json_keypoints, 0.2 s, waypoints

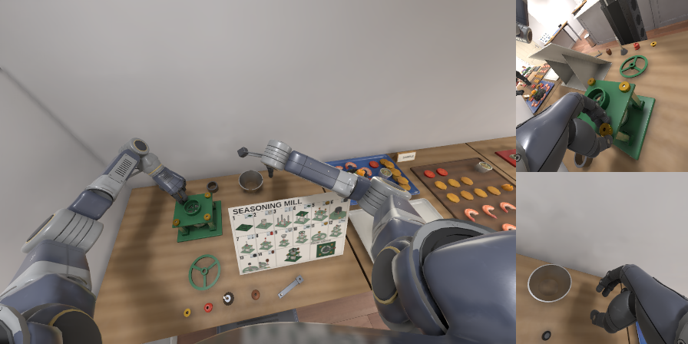R 524 -139 223, 0 0 -100, 93 -37 0, 32, tips 15 23 124, 24 70 125, 6 70 126, -10 40 66, -21 39 59. L 510 252 139, 0 0 -100, 62 79 0, 19, tips 15 -29 125, 24 -62 126, 6 -63 125, -10 -42 56, -22 -42 51. Base. Camera 110 -12 761, 61 -10 -79, -17 -99 0
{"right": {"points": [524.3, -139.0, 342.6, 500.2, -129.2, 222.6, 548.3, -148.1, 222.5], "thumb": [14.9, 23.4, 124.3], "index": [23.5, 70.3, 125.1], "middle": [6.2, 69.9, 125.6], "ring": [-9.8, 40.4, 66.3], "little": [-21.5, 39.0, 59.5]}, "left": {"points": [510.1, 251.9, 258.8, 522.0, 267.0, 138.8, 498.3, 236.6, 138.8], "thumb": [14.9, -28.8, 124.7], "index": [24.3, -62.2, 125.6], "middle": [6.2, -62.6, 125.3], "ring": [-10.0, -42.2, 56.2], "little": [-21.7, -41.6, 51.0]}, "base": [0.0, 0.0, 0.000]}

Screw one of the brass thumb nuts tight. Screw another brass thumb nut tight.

{"right": {"points": [523.8, -139.0, 342.8, 499.7, -129.3, 222.9, 547.6, -148.0, 222.8], "thumb": [15.0, 23.2, 124.3], "index": [24.0, 70.8, 125.4], "middle": [6.3, 69.8, 125.6], "ring": [-9.8, 40.4, 65.8], "little": [-21.2, 39.1, 59.0]}, "left": {"points": [510.4, 251.6, 261.0, 522.7, 268.5, 141.0, 498.1, 234.3, 141.1], "thumb": [14.9, -26.3, 124.7], "index": [24.3, -64.6, 125.6], "middle": [6.2, -65.1, 125.3], "ring": [-10.5, -41.8, 56.8], "little": [-21.3, -41.6, 50.9]}, "base": [-0.1, 0.0, 0.000]}
